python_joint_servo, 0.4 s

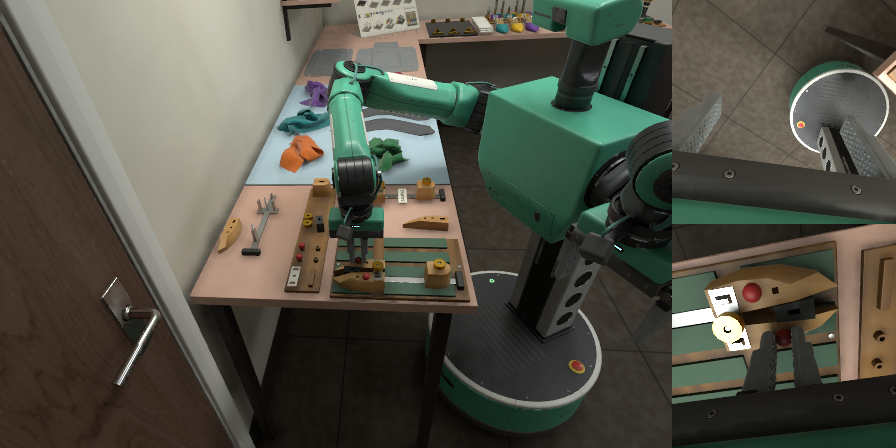R joints 109 14 -103 88 -72 83 8, 586 15 885, 0 0 -100, 89 -46 0, 14. L joints 149 74 -114 117 120 -112 46, 398 399 1058, 0 0 -100, 0 -100 0, 110. Torso joints 454. Base. Camera 828 599 1492, -25 -74 -63, -93 37 -7
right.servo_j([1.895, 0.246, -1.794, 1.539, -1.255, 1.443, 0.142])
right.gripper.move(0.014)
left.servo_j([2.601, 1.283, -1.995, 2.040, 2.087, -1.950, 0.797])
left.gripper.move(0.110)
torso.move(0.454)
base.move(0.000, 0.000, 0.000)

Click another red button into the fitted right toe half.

right.servo_j([1.891, 0.245, -1.796, 1.540, -1.258, 1.440, 0.143])
right.gripper.move(0.000)
